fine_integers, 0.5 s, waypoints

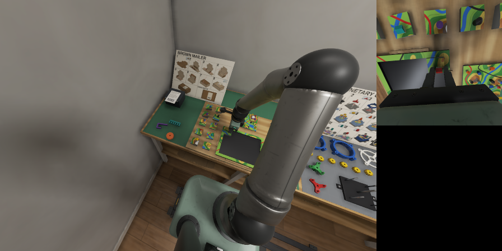R 478 77 46, 0 0 -100, 100 0 0, 22. Base. Camera -2 176 724, 51 20 -84, 37 -93 0
47841,7732,4636,-22249,-22177,-15,2176,0,0,0

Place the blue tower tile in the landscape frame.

48124,12056,7538,-22162,-22277,-46,2176,2,-25,0
